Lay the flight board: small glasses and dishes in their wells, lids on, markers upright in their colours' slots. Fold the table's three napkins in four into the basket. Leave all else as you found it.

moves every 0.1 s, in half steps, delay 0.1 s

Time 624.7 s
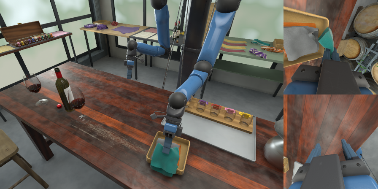C536 R476649515485597479492520598069e549615570 L528654355478582447468443424010e587601450

L510514527495500504500
L510512527
L512512526496500501500
L511512524496500501500
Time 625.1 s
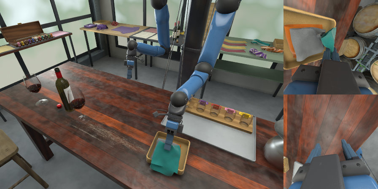C536 R476649515485597479492520598069e549615570 L531656361477580445469440426010e591606457

L511512524497500502500
L511512524497500502500
L511512524496500501500
L509512523496500501500
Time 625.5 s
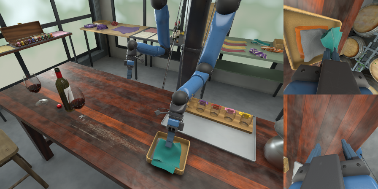C536 R476649515485597479492520598069e549615570 L533659367476578443470438428010e595610463

L509514523497500502500
L510514520
L509516518497500500500
L507516517496500501500
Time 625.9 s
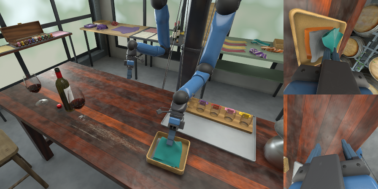C536 R476649515485597479492520598069e549615570 L535662372475577441471436429010e599612469

L507514517
L506512515498500501500
L505514514498500501500
L507516512
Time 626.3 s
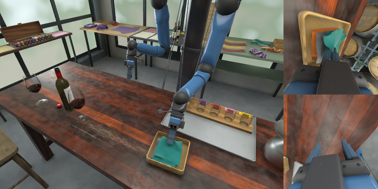C536 R476649515485597479492520598069e549615570 L537665375475575439471434430010e601614473

L507516512498500501500
L507514512
L506512511498500501500
L503508508
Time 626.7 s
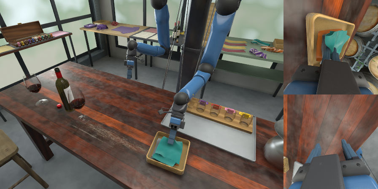C536 R476649515485597479492520598069e549615570 L538669378474575439472433431010e603615475

hold
hold
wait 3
L499498498500500500510
L498494494500500500514
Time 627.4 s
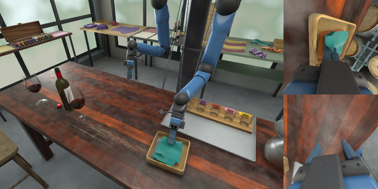C536 R476649515485597479492520598069e549615570 L538670378474574438472433431010e604615476

L498494494
L499494496500500500520
L498496497
L496494495
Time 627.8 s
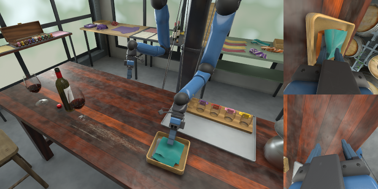C536 R476649515485597479492520598069e549615570 L538669377474574438472433431030e603615475

hold
hold
hold
L501498502
L505492506
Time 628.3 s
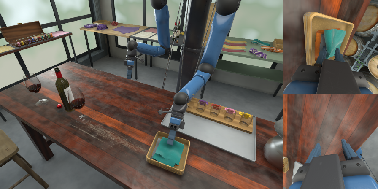C536 R476649515485597479492520598069e549615570 L537668377474574438472433431030e603615475

L506486511
L506482515
L507480517
L506480515
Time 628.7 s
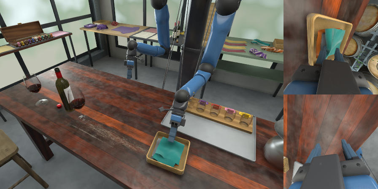C536 R476649515485597479492520598069e549615570 L539665379474574439472433431030e604615477

L506480515
L505478514499500498500
L505478514500502497507
L503478515503512490500
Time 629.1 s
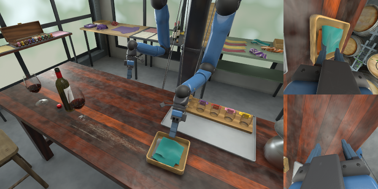C536 R476649515485597479492520598069e549615570 L540660383474574438471433432030e606616480

L502478513505522484512
L502476509507524482500
L502476509507524482513
L500476510507524480500
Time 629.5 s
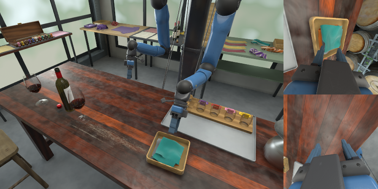C536 R476649515485597479492520598069e549615570 L540655385474580446453440435047e606616479

L500476510507524480506
L502474509506524481500
L503476510507524482506
L502476509509524481500
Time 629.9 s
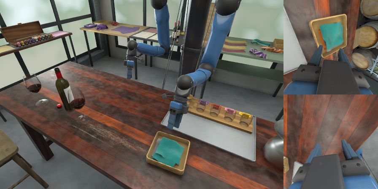C536 R476649515485597479492520598069e549615570 L541650388477586454434452443059e604615476

L503476508507524480506
L502474509506524481500
L503476510507524482505
L503476510507522482500
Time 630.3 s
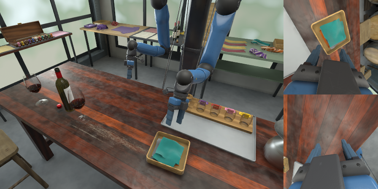C536 R476649515485597479492520598069e549615570 L541644390482591463418465455070e600614472

L503478508505520484500
L501486504503512490500
L501496502502504496500
L500500500
